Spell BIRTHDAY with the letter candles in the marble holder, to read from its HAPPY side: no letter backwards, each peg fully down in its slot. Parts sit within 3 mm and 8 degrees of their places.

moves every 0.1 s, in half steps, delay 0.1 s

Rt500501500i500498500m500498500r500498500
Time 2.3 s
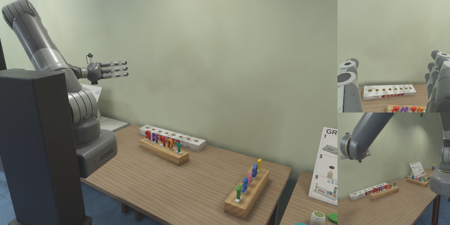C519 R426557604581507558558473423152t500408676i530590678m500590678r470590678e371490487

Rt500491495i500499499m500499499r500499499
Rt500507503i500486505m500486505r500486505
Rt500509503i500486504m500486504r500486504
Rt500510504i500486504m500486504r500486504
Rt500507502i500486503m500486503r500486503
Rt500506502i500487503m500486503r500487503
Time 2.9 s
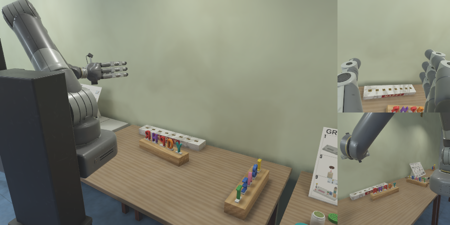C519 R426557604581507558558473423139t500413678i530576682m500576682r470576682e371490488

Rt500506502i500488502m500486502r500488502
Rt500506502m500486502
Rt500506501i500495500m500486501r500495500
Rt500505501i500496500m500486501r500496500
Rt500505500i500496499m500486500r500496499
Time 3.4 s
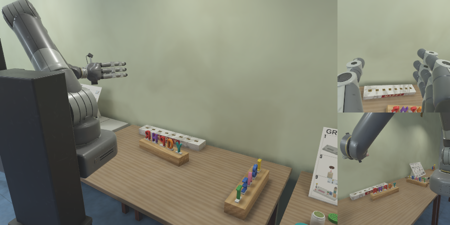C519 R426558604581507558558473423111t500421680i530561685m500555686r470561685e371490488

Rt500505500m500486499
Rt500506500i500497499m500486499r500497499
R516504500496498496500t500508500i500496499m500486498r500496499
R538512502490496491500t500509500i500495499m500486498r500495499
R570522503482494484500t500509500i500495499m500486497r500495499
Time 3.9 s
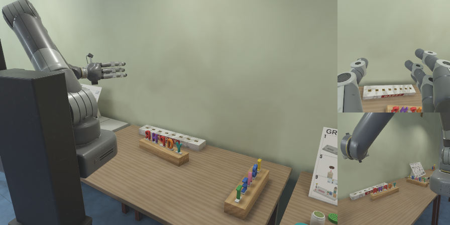C519 R427558604581507559558471424082t500429681i530555684m500534685r470555684e371490488

R598530501473492479500t500510500i500495499m500487497r500495499
R615530497467488474500t500510499i500495499m500490497r500495499
R619530493463486472500t500509499i500496499m500492497r500496499
R618530487459488471500t500508498i500496498m500495497r500496498
R618530482457488473500t500508498i500496499m500496498r500496499
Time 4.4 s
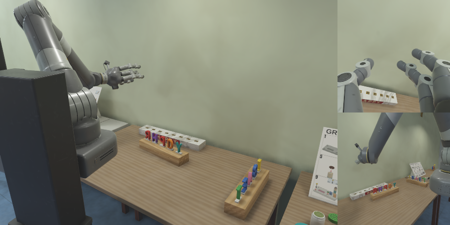C519 R453565604577506564554441440050t500443680i530548682m500516680r470548682e378490495

R618530476454486473500t500508498i500496499r500496499
R617528470453484474500t500509497i500496498r500496498
R615528463453484474500
R614528459452484473500t500505498i500497498r500497498
R611528454450484475500i500498499r500497499
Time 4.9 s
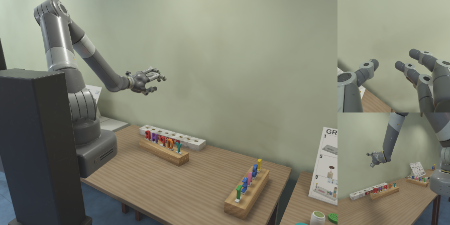C519 R485574598571514569539410479034t500455677i530541679m500513678r470541679e393488503

R609528447449484476500i500498499r500498499
R604528443449482476500
R601528437449480476500
R598528435448480478500
R595528432448480480500e561496501
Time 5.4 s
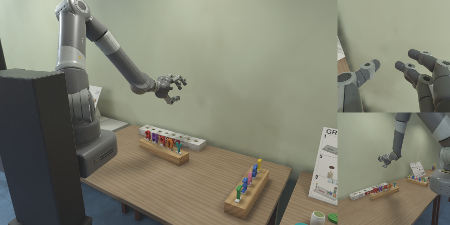C519 R514582583565531569514405529032t500457676i530539678m500513678r470538678e412486506

R592528427448480480500
R587530423448480480500
R586530421449478482500
R583530419449478485500
R580530416450478487500e558508501
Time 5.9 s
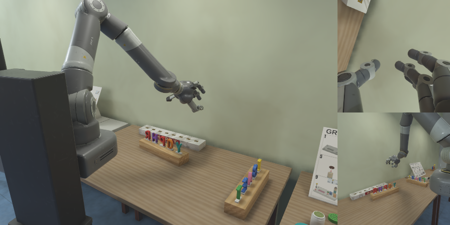C519 R539591563561551561487430571032t500457676i530539678m500513678r470538678e429486507

R576532415450478490500e556514507
R574534413450476490500e556520509
R571534414451476492500e554526511
R568538411451476494500e555534517
R566540411452476497500e555542522
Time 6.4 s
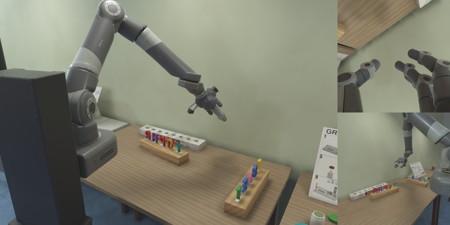C519 R561600538555570545463472589032t500457676i530539678m500513678r470538678e445491509

R564546413452476500500e558552525
R563550411453476501500e560562526
R559556413456478504500
R555562417456476507500
R551566422461476508500
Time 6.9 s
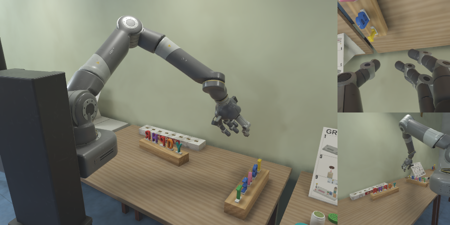C519 R578614513547586522442510581032t500457676i530539678m500513678r470538678e462506515

R544570427465478509500
R532560443474484509500
R520544462482488508500
R510524480490494505500
hold
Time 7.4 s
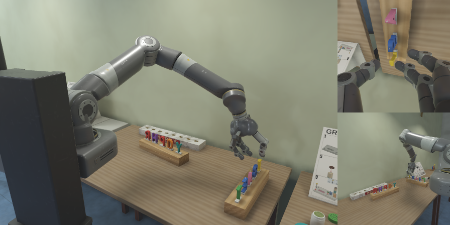C519 R588631495536593504426525563032t500457676i530539678m500513678r470538678e477524516

R500500500499500499500
hold
hold
R500514500
R497534500
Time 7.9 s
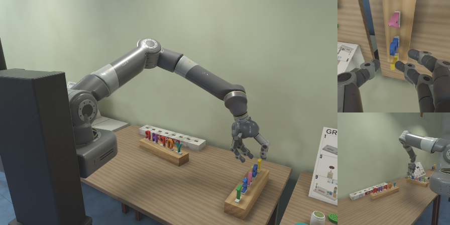C519 R589632495536593503426527562032t500457676i530539678m500513678r470538678e478525516

R499548501
R499552501
R499544501
R500532500501500499500
R499520499
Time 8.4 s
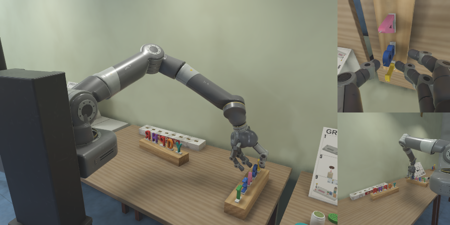C519 R589644495535593502426527562032t500457676i530539678m500513678r470538678e481532517

hold
hold
hold
Rt500502500m500498500
Rt500510500m500488495
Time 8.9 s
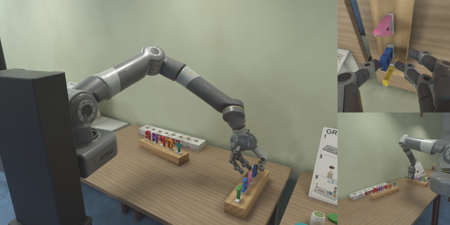C519 R588646495536593503426527562032t500457676i530539678m500512678r470538678e481533517

Rm500488495
Rm500488494
Rm500488494
Rm500489493
Rt500502500m500489493
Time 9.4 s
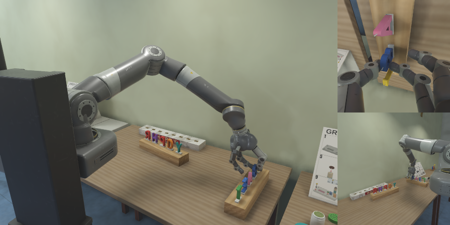C519 R588646495536593503426527562009t500466676i530539678m500498672r470538678e481533517

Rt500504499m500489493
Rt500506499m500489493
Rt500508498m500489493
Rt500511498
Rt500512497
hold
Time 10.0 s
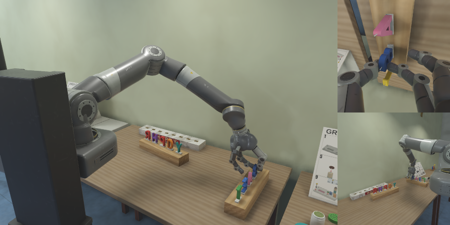C519 R588646495536593503426527562006t500465676i530539678m500495670r470538678e481533517

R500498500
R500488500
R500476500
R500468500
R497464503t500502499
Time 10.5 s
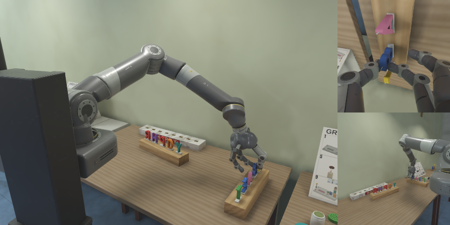C519 R588644495536593503426527562006t500466676i530539678m500495670r470538678e481531516

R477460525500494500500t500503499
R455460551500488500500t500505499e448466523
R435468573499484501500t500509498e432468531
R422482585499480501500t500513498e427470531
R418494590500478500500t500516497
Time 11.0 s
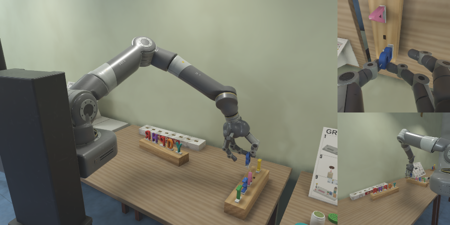C519 R580634505536593506421527556006t500464676i530539678m500493669r470538678e470523520

R416498591500476500500
R416500594500474503500
R418500593500472503500t500502499
R418500590499472501500
R418498590500472500500t500503498
